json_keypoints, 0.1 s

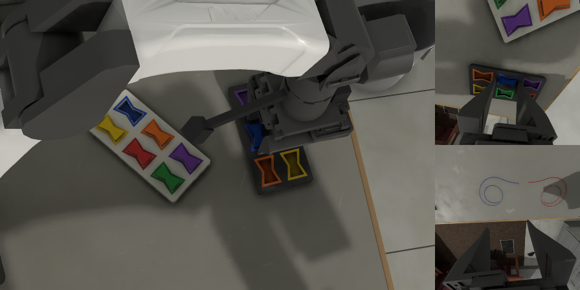R 399 -297 127, 6 -4 -100, 4 100 -4, 75. L 441 273 22, -1 -1 -100, 9 100 -1, 44. Camera 273 48 789, 14 28 -95, 94 -34 4
{"right": {"points": [392.0, -292.2, 246.3, 397.1, -344.2, 128.2, 401.2, -249.3, 124.9]}, "left": {"points": [441.6, 273.6, 141.8, 443.9, 304.8, 21.6, 438.2, 240.8, 22.0]}}

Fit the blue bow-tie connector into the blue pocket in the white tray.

{"left": {"points": [442.1, 273.7, 141.1, 443.6, 298.5, 20.9, 439.1, 247.3, 21.2]}}
